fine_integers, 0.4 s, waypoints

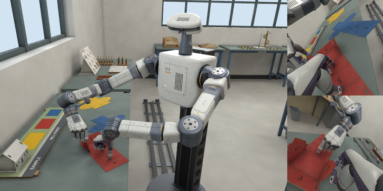R 604 -176 64, 1 4 -100, 6 100 4, 4, tips 17 33 107, 18 61 108, 6 43 74, -10 40 66, -21 39 60. L 532 -74 15, 1 0 -100, 11 99 0, 46, tips 11 -5 124, 15 -89 124, 6 -43 75, -10 -40 66, -21 -39 60. Base. Camera 1036 708 673, -65 -67 -36, -73 69 2
60434,-17550,6386,981,31314,601,420,1706,3305,10653,1792,6129,10785,647,4322,7380,-968,3988,6597,-2131,3930,5966,53242,-7440,1517,1713,31302,-46,4575,1128,-529,12381,1501,-8882,12447,602,-4325,7468,-968,-3993,6571,-2122,-3890,5991,0,0,0

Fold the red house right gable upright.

55731,-17210,5814,976,31377,631,429,1733,3312,10653,1772,6115,10786,643,4329,7393,-969,3988,6606,-2102,3902,5944,53319,-7120,212,1728,31373,30,4532,1089,-490,12366,1581,-8682,12425,604,-4323,7452,-975,-4009,6636,-2145,-3918,5931,-10,-18,0
